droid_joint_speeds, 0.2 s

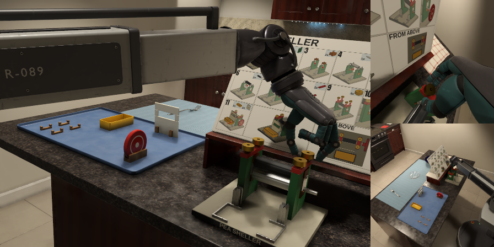R joints 14 95 165 -30 -74 55, 728 -246 143, -2 0 -100, 40 -92 -1, 35, tips 15 23 121, 24 72 123, 6 72 122, -9 31 77, -18 32 68. Torso joints 702. Base. Camera 88 -541 381, 67 69 -29, 73 -68 7

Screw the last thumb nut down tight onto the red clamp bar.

[0.29, 0.02, -0.089, 1.09, 0.75, -2.12, 0.62, 0.000, 0.000, 0.000, 0.000, 0.000, 0.000, 0.000, 0.000, 0.000, 0.000, 0.000, 0.000, 0.000, 0.000, 0.000, 0.000, 0.000, 0.000, 0.00]
